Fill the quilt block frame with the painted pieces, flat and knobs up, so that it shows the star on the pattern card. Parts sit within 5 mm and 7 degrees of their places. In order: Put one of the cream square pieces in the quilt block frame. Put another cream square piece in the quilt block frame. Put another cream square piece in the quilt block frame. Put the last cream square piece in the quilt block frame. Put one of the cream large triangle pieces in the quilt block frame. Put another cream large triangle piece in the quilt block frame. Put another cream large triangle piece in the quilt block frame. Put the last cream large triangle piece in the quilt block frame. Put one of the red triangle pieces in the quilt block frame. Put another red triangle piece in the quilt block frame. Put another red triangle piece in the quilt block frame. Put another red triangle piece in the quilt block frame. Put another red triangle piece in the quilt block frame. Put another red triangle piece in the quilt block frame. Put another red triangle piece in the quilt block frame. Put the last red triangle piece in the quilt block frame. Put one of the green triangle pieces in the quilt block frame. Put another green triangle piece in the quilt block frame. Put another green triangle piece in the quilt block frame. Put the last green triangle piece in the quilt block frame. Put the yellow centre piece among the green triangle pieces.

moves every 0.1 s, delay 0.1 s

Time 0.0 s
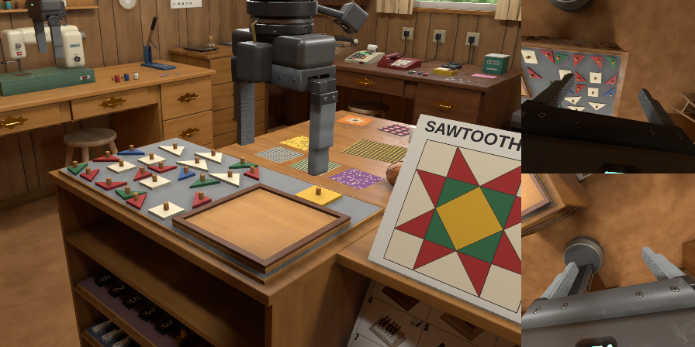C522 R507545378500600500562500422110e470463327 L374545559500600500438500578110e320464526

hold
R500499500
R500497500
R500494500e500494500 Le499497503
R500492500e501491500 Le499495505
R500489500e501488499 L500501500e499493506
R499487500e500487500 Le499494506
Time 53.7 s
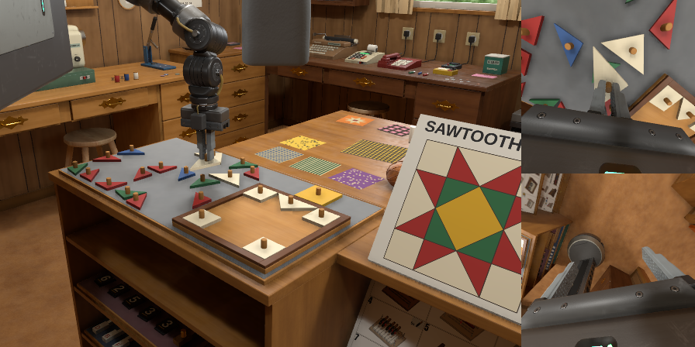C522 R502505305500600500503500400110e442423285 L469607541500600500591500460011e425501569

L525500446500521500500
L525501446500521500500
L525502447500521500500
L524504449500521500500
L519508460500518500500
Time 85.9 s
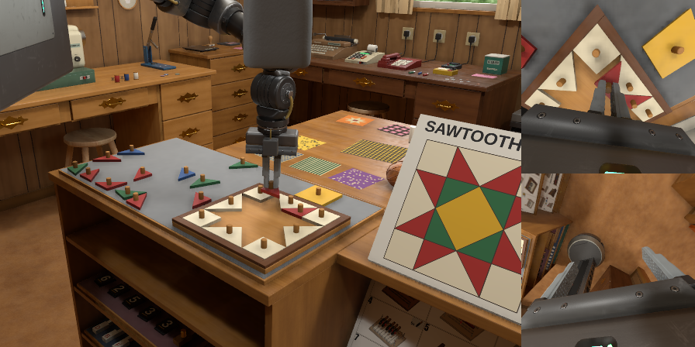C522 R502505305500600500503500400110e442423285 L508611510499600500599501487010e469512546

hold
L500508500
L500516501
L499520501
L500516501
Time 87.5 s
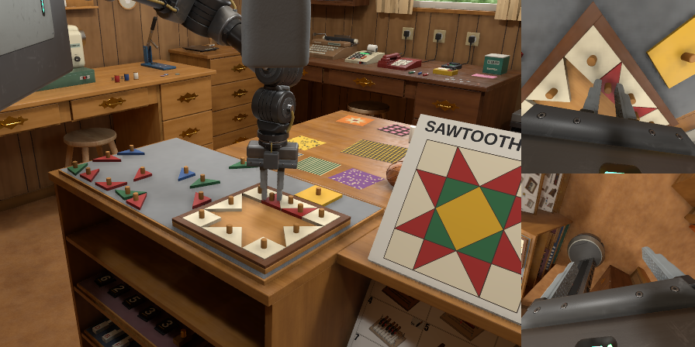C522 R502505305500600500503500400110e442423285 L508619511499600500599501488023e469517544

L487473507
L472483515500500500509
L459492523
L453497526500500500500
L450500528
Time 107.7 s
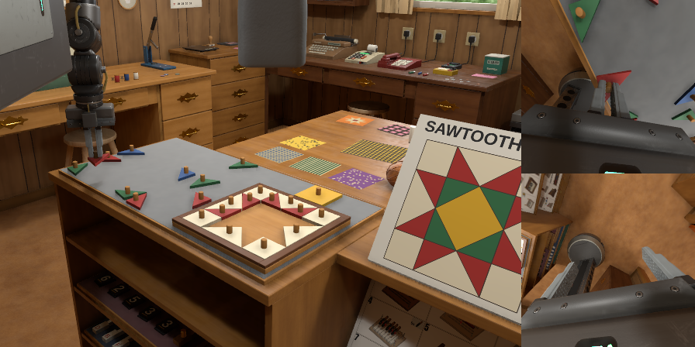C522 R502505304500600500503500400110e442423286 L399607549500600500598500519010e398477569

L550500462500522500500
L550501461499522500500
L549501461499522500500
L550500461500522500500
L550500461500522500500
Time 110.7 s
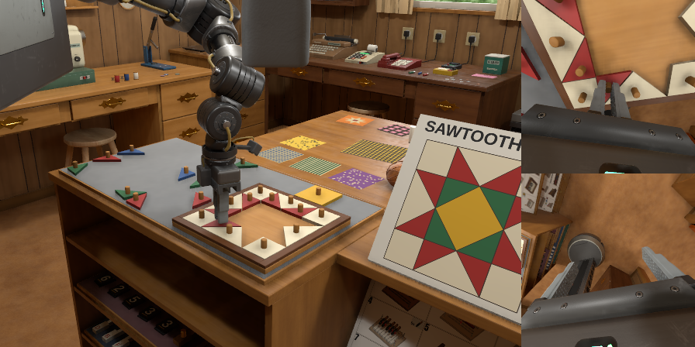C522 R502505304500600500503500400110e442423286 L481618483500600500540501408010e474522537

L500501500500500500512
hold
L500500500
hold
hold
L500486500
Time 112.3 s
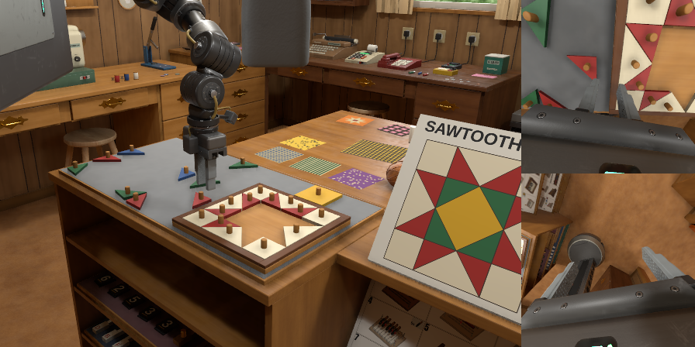C522 R502505304500600500503500400110e442423286 L470610510500600500561500421031e452511558

L490515525500493500500
L495512513500495500500
hold
L500501500
hold
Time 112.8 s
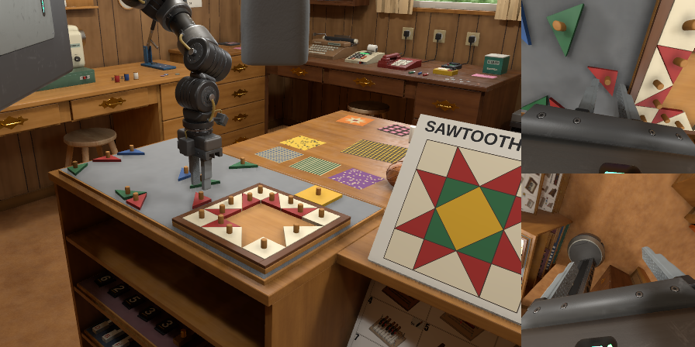C522 R502505305500600500503500400110e442423286 L467615519500600500568500427031e441510563

hold
L499509500
L499517500
L499519499
L500513499500500500468
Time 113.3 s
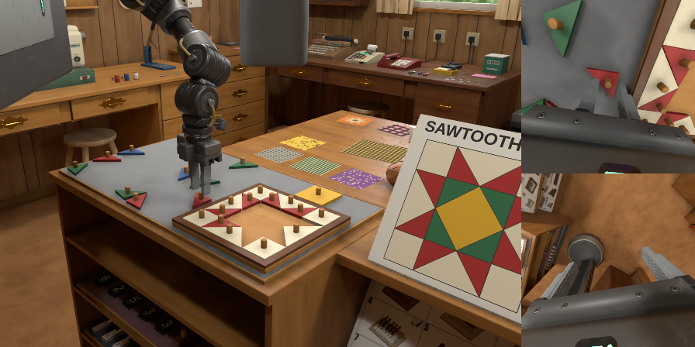C522 R502505305500600500503500400110e442423286 L466619519500600500568500427031e442512562

L500507500
L500503500
hold
L500501500
hold
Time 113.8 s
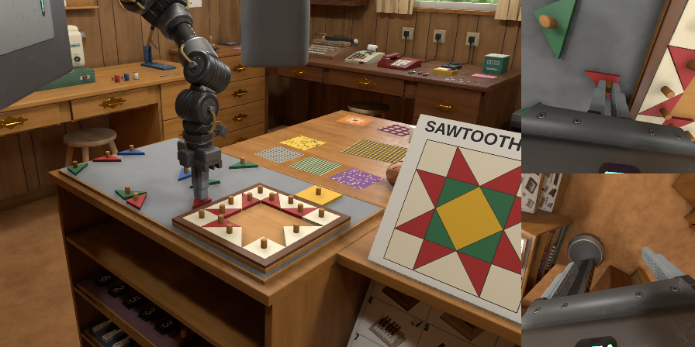C522 R502505304500600500503500400110e442423286 L466621519500600500568500427010e443514561

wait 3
L500486500
L502472497
L510462485
L517465470e530490490
L526476458
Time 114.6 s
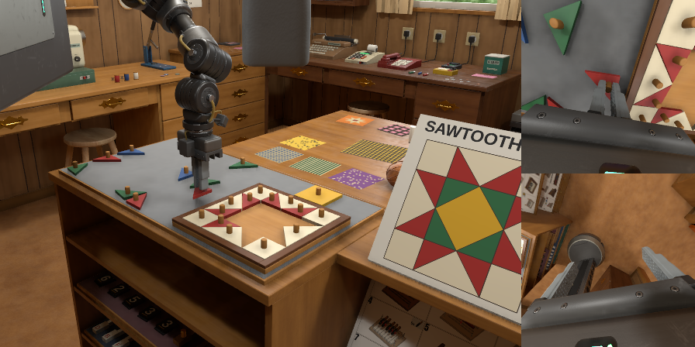C522 R502505305500600500503500400110e442423286 L468611516500600500568500427010e446509561

L531488451
L533497448
L532499448
L531499448
L531500448e547505454
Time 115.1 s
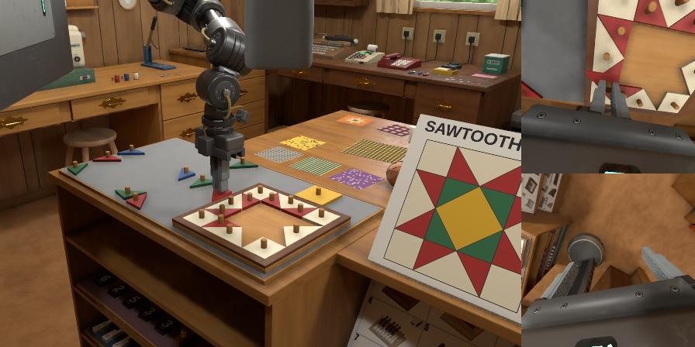C522 R503505304500600500503500400110e442423286 L481607495500600500568501427010e467513548

L531502449e546498450
L529504451e541495451
L523508462
L515511475
L507509489
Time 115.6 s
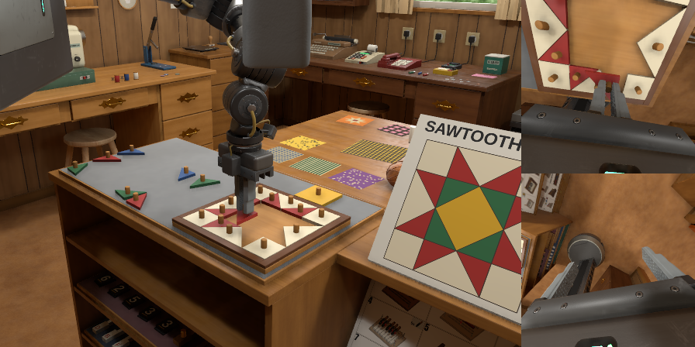C522 R503505304500600500503500400110e442423286 L496609470499600501568501427010e488514523

L502504497
hold
hold
hold
L500509499
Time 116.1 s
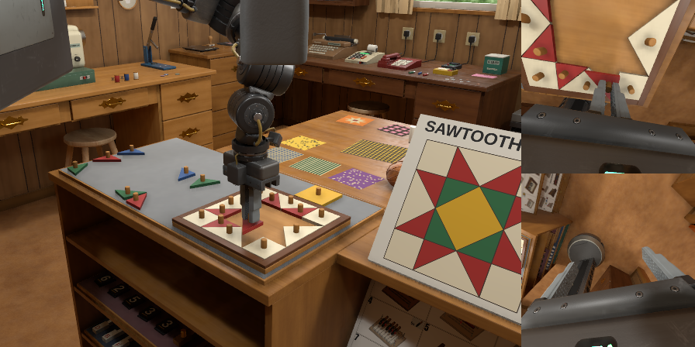C522 R502505305500600500503500400110e442423286 L497611469500600500568500427010e488515522

L500516500
L500520500
L500516500
L499511498
L498505496
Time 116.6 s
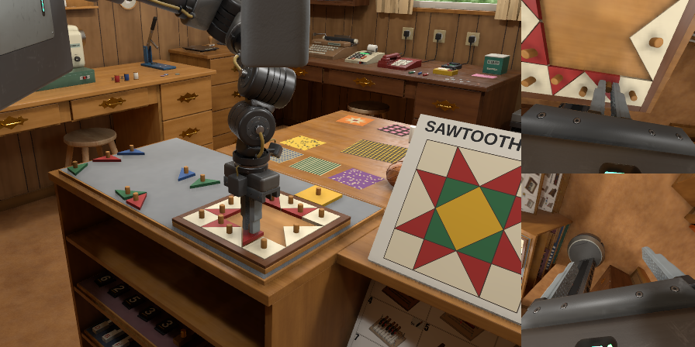C522 R502505305500600500503500400110e442423286 L497617468499600500568501427010e487519521

L499502497
L499502499500500500515
L500501500500500500512
hold
hold
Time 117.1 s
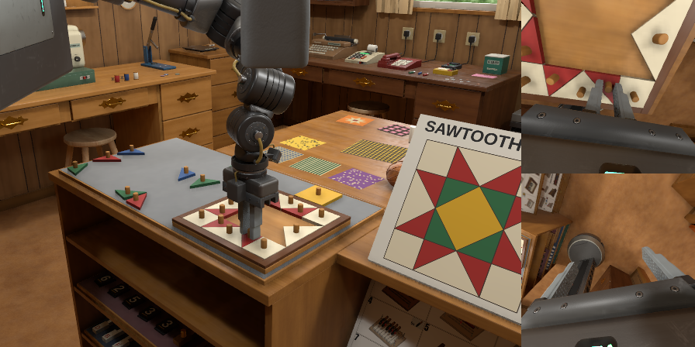C522 R502505304500600500503500400110e442423286 L497619467500600500568500427024e487521520

hold
hold
L500486500
L497474501
L488473509500499500500
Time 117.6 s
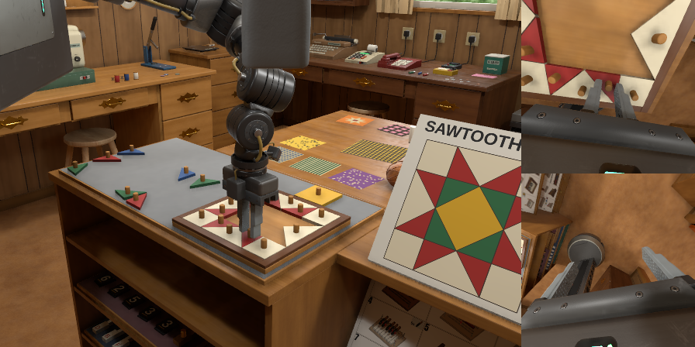C522 R502505304500600500503500400110e442423286 L497616467500600500568500427022e487520520

L474483519500497500510
L461493529500496500500
L453497534500496500500
L448500537500496500500e469499539
L447500537500496500500
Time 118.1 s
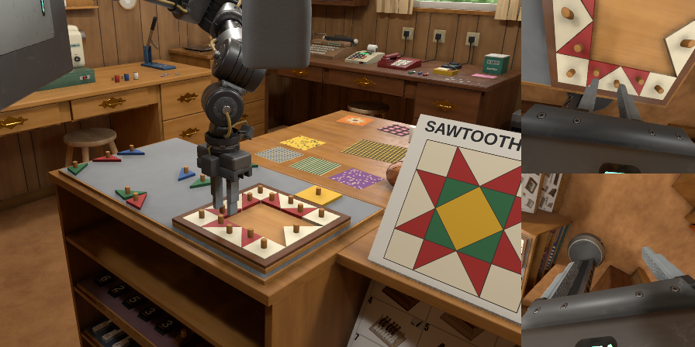C522 R502505304500600500503500400110e442423286 L481610479500600500571500430032e481516532

L449500536500496501500
L449500536500496501500
L449500536500496501500
L448500537500496500500
L449500537500496500500
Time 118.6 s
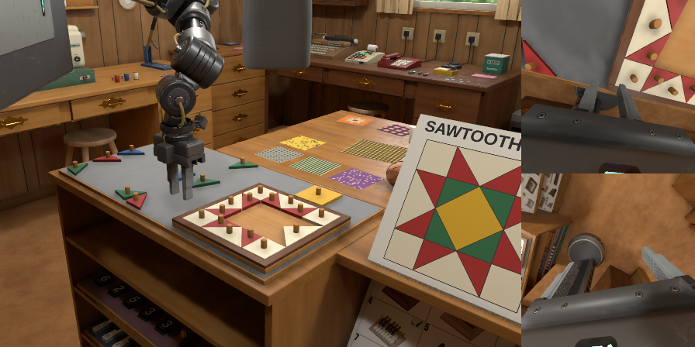C522 R502505304500600500503500400110e442423286 L454610498500600500576500435032e455515555

L449501537500496500500
L449502536500496500500
L451505535500496500500
L462510527500497500500
L476514519500497500500
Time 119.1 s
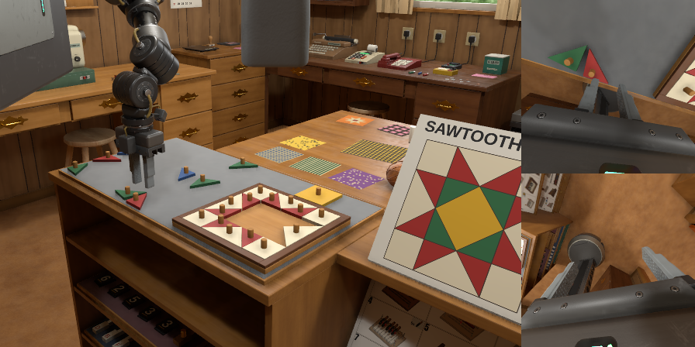C522 R502505305500600500503500400110e442423286 L433611513500600500580501440032e428509567

L489512508
L497506503
hold
hold
hold
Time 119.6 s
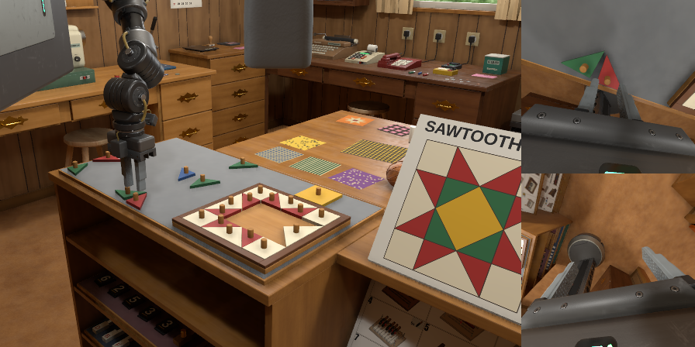C522 R503505304500600500503500400110e442423286 L429615517500600500581501442032e419506569

L499509500
L499517500
L499518500
L501513500500500500467
L500507500
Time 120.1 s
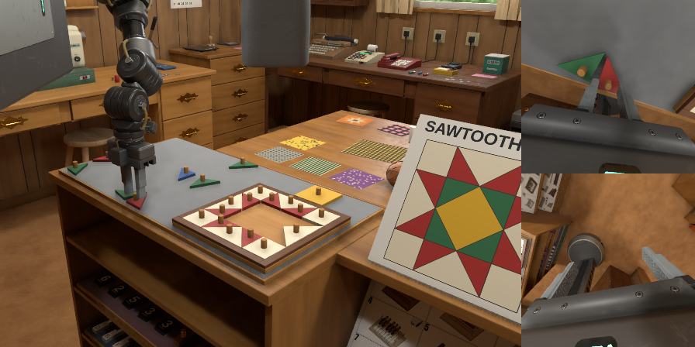C522 R502505305500600500503500400110e442423286 L428620517500600500581501442032e421509568

L500504499
hold
hold
hold
hold
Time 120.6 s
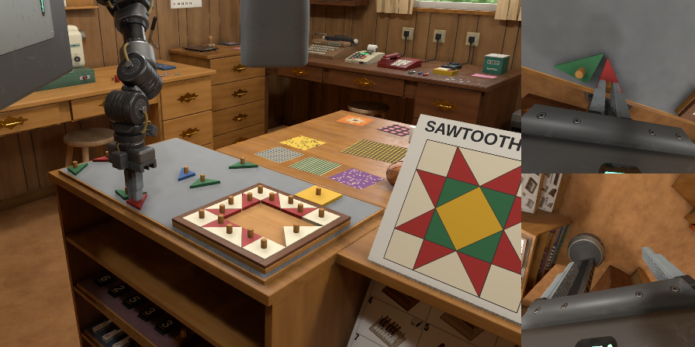C522 R502505304500600500503500400110e442423286 L428622517500600500581501442011e422511568

hold
L500485500
L503471498
L515463491
L529466482e530499497
L543476475500500500500e555510487
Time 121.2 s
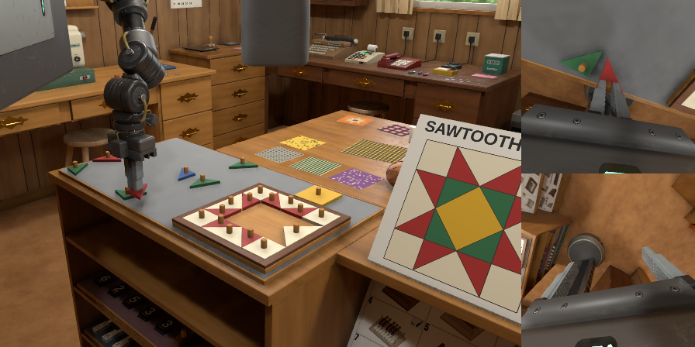C522 R502505305500600500503500400110e442423286 L431611515500600500581500442011e424507568

L551487472e570515479
L554497470e574516472
L554499470
L552500470
L552499469
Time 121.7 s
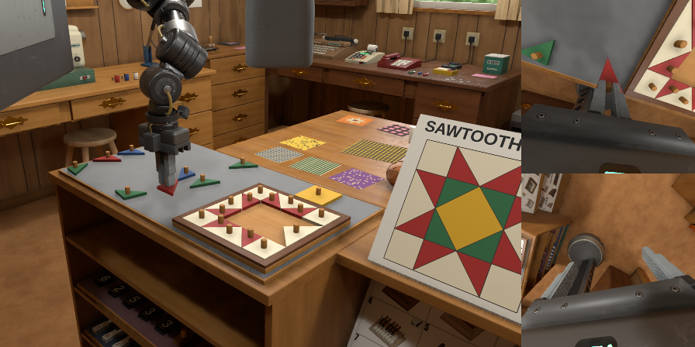C522 R503505305500600500503500400110e442423286 L452607502500600500581500442011e449512559

L552500468
L553500468
L553500469e542497465
L553499469
L552499470
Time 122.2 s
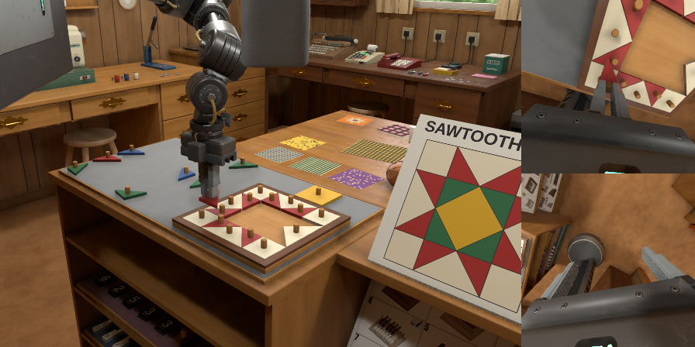C522 R502505304500600500503500400110e442423286 L477607487499600500581500442011e472513543

L551500470
L550502470
L548504471
L538508478
L525511486
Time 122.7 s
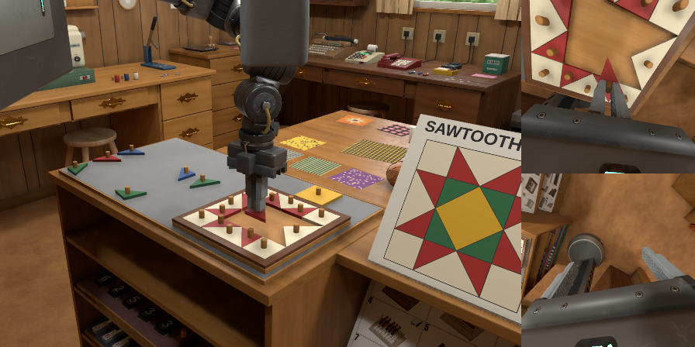C522 R502505305500600500503500400110e442423286 L502608473499600500581501442011e487513525

L512509493
hold
hold
L499500501
hold
